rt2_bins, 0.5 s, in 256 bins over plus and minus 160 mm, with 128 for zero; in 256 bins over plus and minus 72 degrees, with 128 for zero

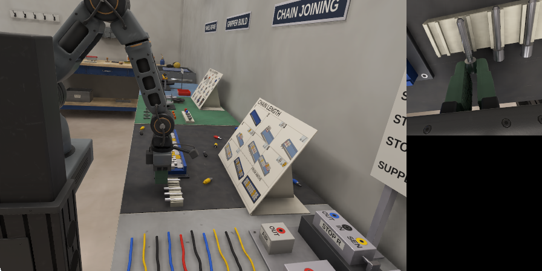R 42 -337 40, 0 0 -100, -100 -3 0, 10. Base. Camera -705 -313 456, 93 -18 -33, -17 -98 8

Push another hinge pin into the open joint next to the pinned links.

0 206 150 145 128 128 128 255 128 128 128
